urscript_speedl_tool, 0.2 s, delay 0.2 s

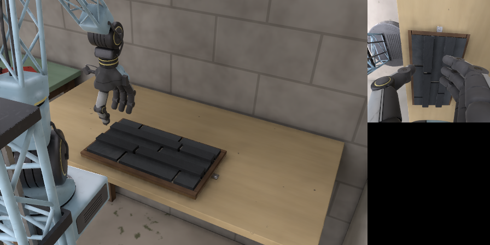R -220 665 1084, 1 100 3, 45 -3 89, 63, tips 0 -45 176, 30 42 178, 0 42 178, -30 42 178. Base. Camera 836, 1 54 84, 100 -2 0

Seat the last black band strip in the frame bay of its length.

speedl(in_tool([0.000, -0.001, -0.003, 0.00, 0.00, 0.00]), a=5)
rq_move(149)
set_thumb([0.000, 0.000, 0.000])
set_index([0.000, 0.000, 0.000])
set_middle([0.000, 0.000, 0.000])
set_ring([0.000, 0.000, 0.000])
set_base([0.000, 0.000, 0.00])
